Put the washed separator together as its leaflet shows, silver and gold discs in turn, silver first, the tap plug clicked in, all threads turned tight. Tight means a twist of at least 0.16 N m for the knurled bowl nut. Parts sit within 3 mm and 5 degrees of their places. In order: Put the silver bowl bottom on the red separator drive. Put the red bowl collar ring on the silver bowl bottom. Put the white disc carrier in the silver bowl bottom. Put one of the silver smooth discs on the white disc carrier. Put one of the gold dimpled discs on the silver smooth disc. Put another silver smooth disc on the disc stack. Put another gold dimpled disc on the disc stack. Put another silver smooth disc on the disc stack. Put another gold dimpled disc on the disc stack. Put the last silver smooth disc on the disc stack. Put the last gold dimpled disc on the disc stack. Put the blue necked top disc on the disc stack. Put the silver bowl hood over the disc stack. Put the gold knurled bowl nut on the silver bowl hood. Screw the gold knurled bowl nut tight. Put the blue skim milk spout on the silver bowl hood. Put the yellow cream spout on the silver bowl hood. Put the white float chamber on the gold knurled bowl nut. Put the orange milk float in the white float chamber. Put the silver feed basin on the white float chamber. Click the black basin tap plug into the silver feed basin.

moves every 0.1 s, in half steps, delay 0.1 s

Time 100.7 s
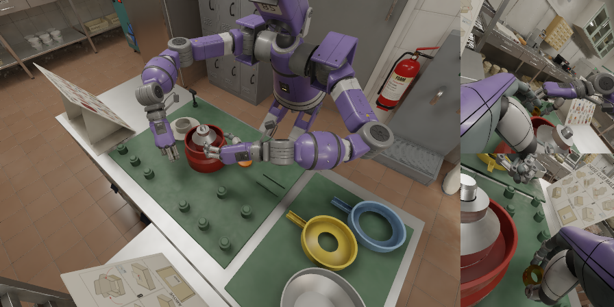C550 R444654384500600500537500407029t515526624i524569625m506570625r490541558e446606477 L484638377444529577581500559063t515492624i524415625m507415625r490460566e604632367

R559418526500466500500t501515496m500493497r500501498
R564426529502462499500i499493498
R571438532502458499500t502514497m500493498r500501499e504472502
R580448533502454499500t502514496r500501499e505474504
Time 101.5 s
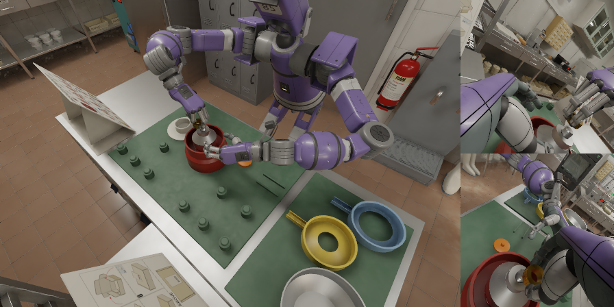C550 R469632395500600500578500438029t515526624i524569625m507570625r490543555e447599479 L484638377444529577581500559063t515492624i524415625m507415625r490460566e604632367

L500500500
hold
hold
Li499499500m500501500
Lt500504501i498494501m499512496
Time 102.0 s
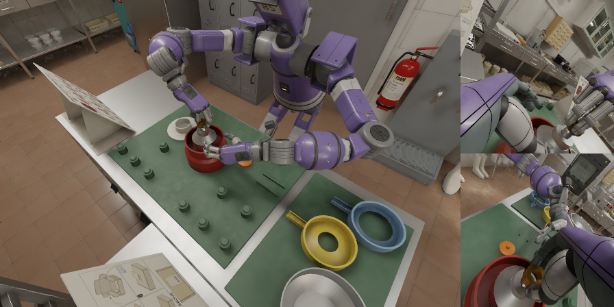C550 R470632396500600500579500439029t515526624i524569625m507570625r490543555e447599479 L484638377444529577581500559063t515492624i524414625m507415625r490460566e604632367

Lt500512500i495487500m498533479
Lt500517499i494486499m499538461
Lt501515498i494487497m501526457
Lt500509498i496492498
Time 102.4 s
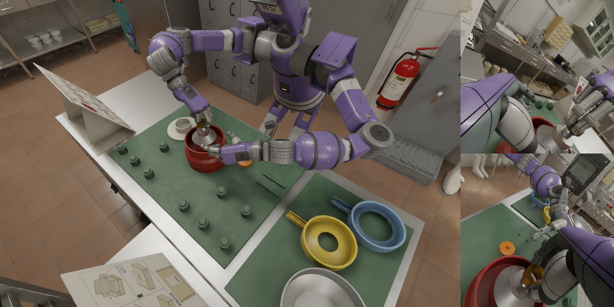C550 R470632396500600500579500439029t515526624i524569625m507570625r490543555e447599479 L484638377444529577581500559067t515509624i517399625m505455587r490460566e604632367

Lm501501489
Lm500500496
hold
hold
hold
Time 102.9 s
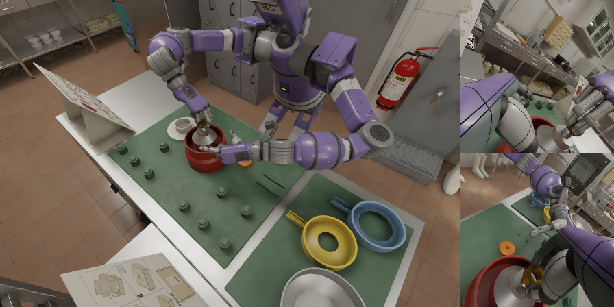C550 R470632396500600500579500439029t515526624i524569625m507570625r490543555e447599479 L484638377444529577581500559072t515512623i515394624m506456575r490460566e604632367

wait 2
R501504502498500501500 L486506521t500491502i500503501e490492497
R501508502496500501500 L471514542t500485502i500509502e476490495
R498512501 L461520554t500483501i500513501
R498514501 L460522557t500488500i500514501
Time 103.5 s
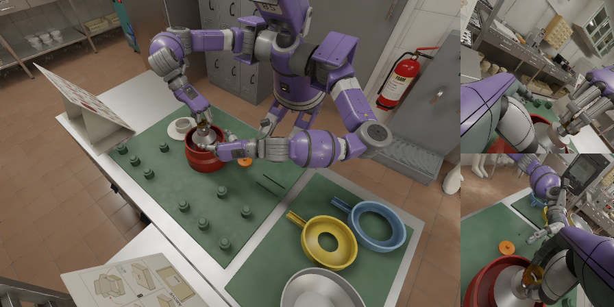C550 R470634396499600498579499439029t515526624i524569625m507570625r490543555e446600480 L479640384444529578581500559053t515498625i515404626m506456575r490460566e600631366

R500514500 L466518548t500495500i500511500
R500514500 L473512538t500495500i500505500
R500510500 L478512531i500504500
L480512527i500501500
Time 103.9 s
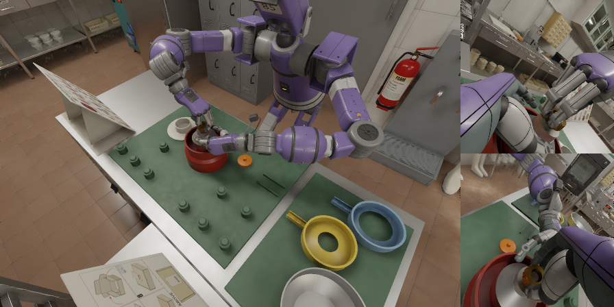C550 R470636396499600498579499439029t515526624i524569625m507570625r490543555e446602481 L473643393444529578581500559041t515491624i515414625m506456575r490460566e594629365

L489506516t500492500i500508500m500500498r500500499
Lt501500500i500501500m501500500r500500501
Lt500493500i500508500m500500499r500500499
Lt500503500i500498500m500500501r500500501
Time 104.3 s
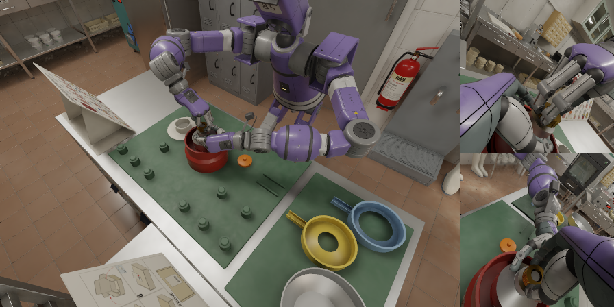C550 R470636396499600498579499439029t515526624i524569625m507570625r490543555e446602481 L471644395444529577581500559034t515487625i515419626m506456574r490460566e592628365

L500500500t500499500i500502500
Lt500497500i500505500
R500502500 Li500505500
Lt500496500i500505500
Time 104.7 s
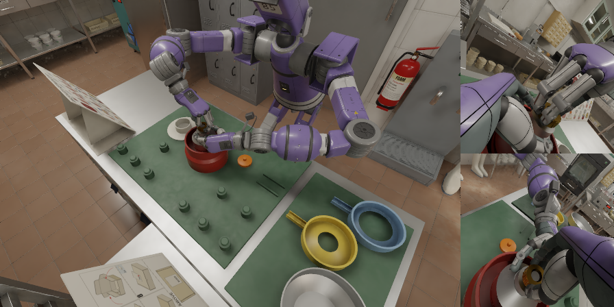C550 R470636396499600498579499439029t515526624i524569625m507570625r490543555e446602481 L471644395444529577581500559029t515484625i515423626m506456574r490460567e592627365

R500500500500502500500 Lt500496500i500504500
R500500500500522500500 Lt500496500i500501500
R500502500500544500500t501515496m499492497 Lt500496499i500505499r500500499
R500502500501570502500e493470548 Lt500489498i501513497m500500497r500500497
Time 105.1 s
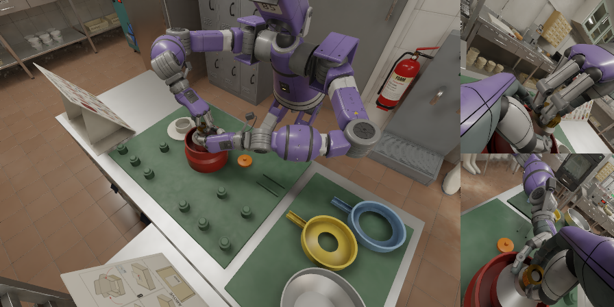C550 R470637396499600498569500428029t515526624i524569625m506570625r490543555e445601484 L471644395444529577581500559026t515482625i515424626m506456574r490460566e592627365

R500500500501588502500 Lt501482496i502521495
R500500500500598500500 Lt501481496m500500497r500500497
R502502499499598498500t502516495 Lt501480495i502521495m500500497r500500497
R502502499499596498500e519442498 Lt501480496m500500497r500500497
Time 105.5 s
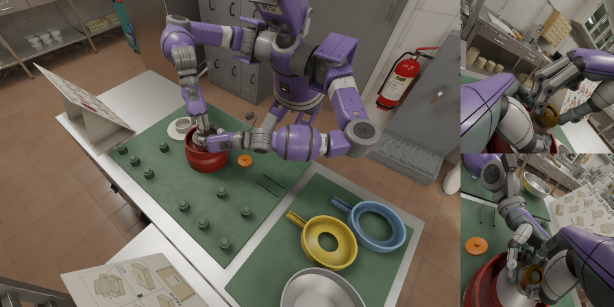C550 R470637396498600500511500401029t515526624i524569625m506570625r490543555e445591491 L471644395444529577581500559024t515480624i515426625m506456571r490460562e592628365

R502502499500602500500 Lt501481496i503520496m500500497r500500497
R500502500500604500500t502517495i499491498m500491497 Lt501482496i503519496m500500497r500500497
R499500498500610500500 Lt501488498i502513498m500500497
R499500498500612500500e551456422 Lt500494499i500507499m500500497r500499497
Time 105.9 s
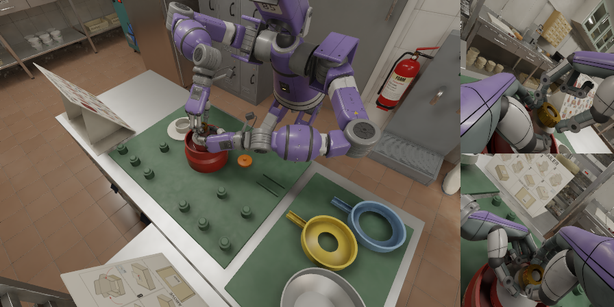C550 R471637396498600501441500419028t515526624i524569625m506570625r490543555e452580483 L471644395444529578581500559024t516481624i516426625m506456567r490460559e592628365

R500502497500610500500 Lm500500497r500499498
R502500499501604502500 Lm500499498r500499499
R500500500501594502500e554488425 Lm500499500r500499500
R500500500501570502500 Lm500500501
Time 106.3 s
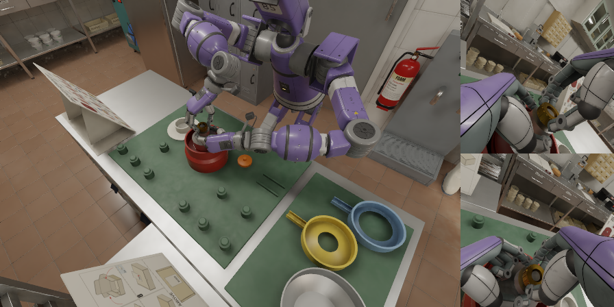C550 R471637396500600502402500480028t515526624i524569625m506570625r490543555e463575467 L471644395444529577581500559026t515482624i515426626m506455564r490458557e592627365

R500500500500534500500
hold
hold
hold
